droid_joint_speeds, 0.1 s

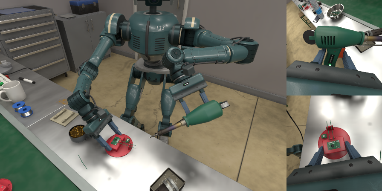R joints 59 10 -43 56 -108 79 -55, 607 -21 771, 7 60 -80, 99 -13 0, 67. L joints 97 41 -91 102 -134 105 64, 569 282 949, 53 56 -63, 34 -83 -45, 51. Torso joints 265. Base. Camera 989 207 1310, -78 -21 -59, -26 97 0

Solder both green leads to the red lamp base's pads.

[-0.01, 0.00, 0.00, -0.01, 0.00, -0.02, -0.02, 0.41, 0.44, -0.28, -0.64, 0.23, -0.13, -0.03, 0.07, 0.63, 0.011, 0.000, 0.000, 0.00]
